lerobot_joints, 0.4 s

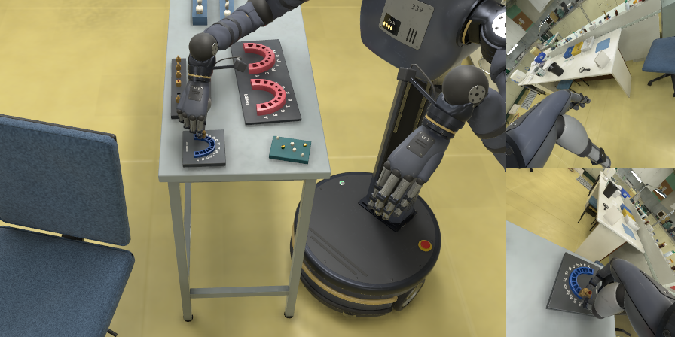R joints 15 42 -14 102 56 -67 -17, 526 -279 43, 2 1 -100, 82 58 3, 3, tips 15 33 124, 16 59 125, 7 44 69, -10 42 61, -21 40 55. L joints 60 48 -24 112 56 -108 34, 534 298 334, 0 0 -100, -100 0 0, 96, tips 15 12 123, 21 -106 124, 4 -106 125, -13 -107 122, -28 -104 102. Torso joints 747. Base. Camera 1223 611 1178, -47 -46 -75, -73 69 3
{"right_j1.pos": 15.2, "right_j2.pos": 42.1, "right_j3.pos": -14.3, "right_j4.pos": 102.4, "right_j5.pos": 56.1, "right_j6.pos": -67.1, "right_j7.pos": -16.7, "right_grip.pos": 3, "right_thumb_x.pos": 14.9, "right_thumb_y.pos": 33.2, "right_thumb_z.pos": 124.0, "right_index_x.pos": 15.7, "right_index_y.pos": 59.0, "right_index_z.pos": 125.5, "right_middle_x.pos": 6.6, "right_middle_y.pos": 43.7, "right_middle_z.pos": 69.0, "right_ring_x.pos": -10.0, "right_ring_y.pos": 41.7, "right_ring_z.pos": 60.9, "right_little_x.pos": -21.5, "right_little_y.pos": 39.9, "right_little_z.pos": 55.4, "left_j1.pos": 59.6, "left_j2.pos": 48.4, "left_j3.pos": -23.8, "left_j4.pos": 112.5, "left_j5.pos": 55.6, "left_j6.pos": -107.5, "left_j7.pos": 34.1, "left_grip.pos": 100, "left_thumb_x.pos": 15.0, "left_thumb_y.pos": 12.0, "left_thumb_z.pos": 123.1, "left_index_x.pos": 21.1, "left_index_y.pos": -105.7, "left_index_z.pos": 124.2, "left_middle_x.pos": 4.0, "left_middle_y.pos": -106.2, "left_middle_z.pos": 125.3, "left_ring_x.pos": -12.6, "left_ring_y.pos": -106.9, "left_ring_z.pos": 121.5, "left_little_x.pos": -28.2, "left_little_y.pos": -104.4, "left_little_z.pos": 102.2, "t1.pos": 746.6, "forward.pos": 0.0, "left.pos": 0.0, "turn_left.pos": 0.0}

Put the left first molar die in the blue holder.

{"right_j1.pos": 14.8, "right_j2.pos": 42.1, "right_j3.pos": -14.3, "right_j4.pos": 102.2, "right_j5.pos": 56.1, "right_j6.pos": -66.6, "right_j7.pos": -17.0, "right_grip.pos": 0, "right_thumb_x.pos": 15.7, "right_thumb_y.pos": 37.2, "right_thumb_z.pos": 123.3, "right_index_x.pos": 16.1, "right_index_y.pos": 55.9, "right_index_z.pos": 124.6, "right_middle_x.pos": 6.5, "right_middle_y.pos": 43.7, "right_middle_z.pos": 68.3, "right_ring_x.pos": -10.0, "right_ring_y.pos": 41.7, "right_ring_z.pos": 60.5, "right_little_x.pos": -20.8, "right_little_y.pos": 39.9, "right_little_z.pos": 54.7, "left_j1.pos": 59.6, "left_j2.pos": 48.4, "left_j3.pos": -23.8, "left_j4.pos": 112.5, "left_j5.pos": 55.6, "left_j6.pos": -107.6, "left_j7.pos": 34.1, "left_grip.pos": 100, "left_thumb_x.pos": 15.0, "left_thumb_y.pos": 12.0, "left_thumb_z.pos": 123.1, "left_index_x.pos": 21.1, "left_index_y.pos": -105.7, "left_index_z.pos": 124.2, "left_middle_x.pos": 4.0, "left_middle_y.pos": -106.2, "left_middle_z.pos": 125.3, "left_ring_x.pos": -12.6, "left_ring_y.pos": -106.9, "left_ring_z.pos": 121.5, "left_little_x.pos": -28.2, "left_little_y.pos": -104.4, "left_little_z.pos": 102.2, "t1.pos": 746.6, "forward.pos": 0.2, "left.pos": 0.0, "turn_left.pos": 0.0}
